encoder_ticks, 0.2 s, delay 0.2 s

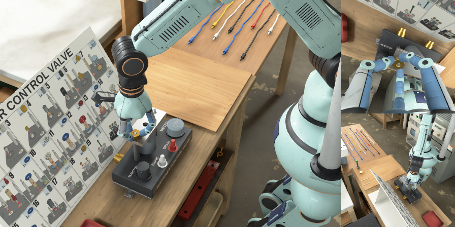R joints -40 31 94 -4 50 140, 405 339 159, 0 0 -100, -14 -99 0, 20, tips 0 -17 146, 18 0 145, -13 14 146. Torso joints 309. Base. Camera -49 1047 1067, 31 -63 -71, -89 -45 1
1598,2401,3123,2003,2623,3643,20,0,-17,146,18,0,145,-13,14,146,309,0,0,2048

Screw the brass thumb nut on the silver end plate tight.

1599,2398,3127,2005,2620,3874,5,1,1,137,-10,8,133,0,-13,132,309,0,0,2048
